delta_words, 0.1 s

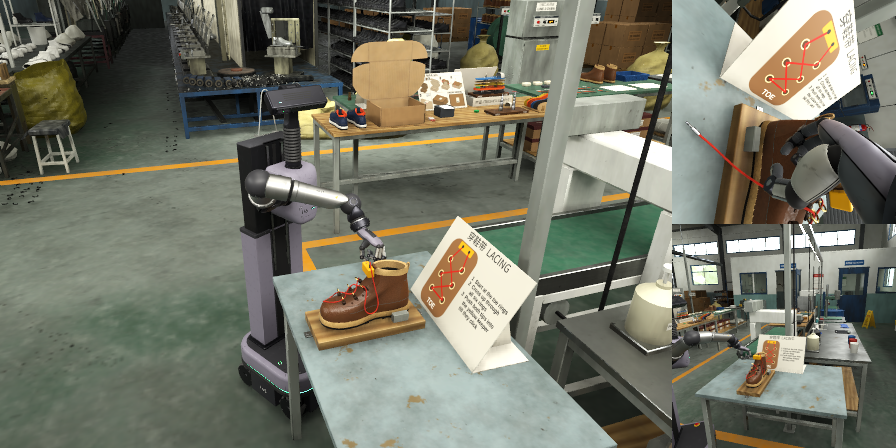R 106 821 1377, -16 95 -27, 90 3 -44, 7, tips 14 25 91, 15 53 92, 5 36 62, -8 34 56. Base. Camera 968, 0 44 90, 100 1 0

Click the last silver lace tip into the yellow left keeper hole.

R right 20 down 71 away 26 tipaway 12 ccw 5 tipright 6 open 1t500500500i500500500m500500500r500500500 B500500500
